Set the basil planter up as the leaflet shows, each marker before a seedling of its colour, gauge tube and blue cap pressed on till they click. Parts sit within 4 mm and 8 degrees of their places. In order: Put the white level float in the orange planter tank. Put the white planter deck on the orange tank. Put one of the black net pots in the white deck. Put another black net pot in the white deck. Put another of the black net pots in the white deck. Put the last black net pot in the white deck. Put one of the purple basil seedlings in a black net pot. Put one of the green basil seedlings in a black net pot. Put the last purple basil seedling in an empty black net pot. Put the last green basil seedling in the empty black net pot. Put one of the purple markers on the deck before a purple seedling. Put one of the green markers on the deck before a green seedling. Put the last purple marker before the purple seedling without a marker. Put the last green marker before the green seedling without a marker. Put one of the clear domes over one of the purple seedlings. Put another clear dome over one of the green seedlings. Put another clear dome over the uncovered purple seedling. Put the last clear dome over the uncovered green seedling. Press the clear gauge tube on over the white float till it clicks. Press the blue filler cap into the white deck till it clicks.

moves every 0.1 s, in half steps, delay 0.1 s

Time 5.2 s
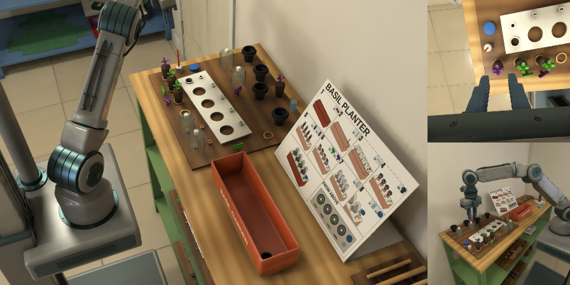C546 R460737615510599503535499406026e437678527

R510602542501498502500
R509592527
R506574515501500502500
R503546505
R500520500
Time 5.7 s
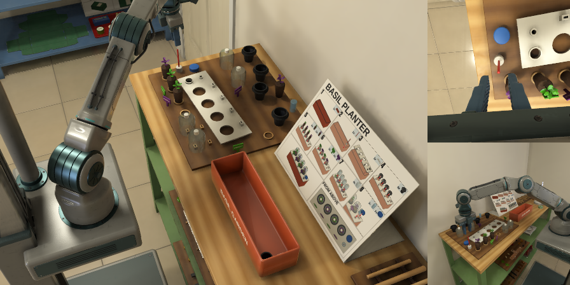C546 R462759622508600503535500406026e439690535

hold
hold
hold
R503520501
R505538501
R505546501
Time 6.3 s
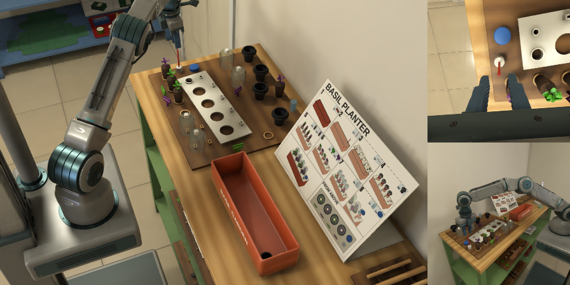C546 R462762622508600503535500406026e439691535

R503540501
R501532497
R502524499
R500512500
hold
